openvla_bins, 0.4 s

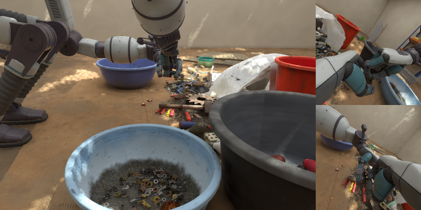R 49 -135 1018, 2 82 57, 32 -55 77, 0, tips 25 48 133, 28 70 135, 9 56 79. L 47 -136 1024, -19 70 -68, -98 -10 17, 30, tips 21 -23 153, 22 -93 155, 9 -54 93. Camera 512, 2 -92 -38

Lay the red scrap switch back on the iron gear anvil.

128 128 128 128 128 128 0 128 128 128 128 128 128 128 128 128 128 128 128 128 128 128 40 128 122 128 129 135 128 128 128 128
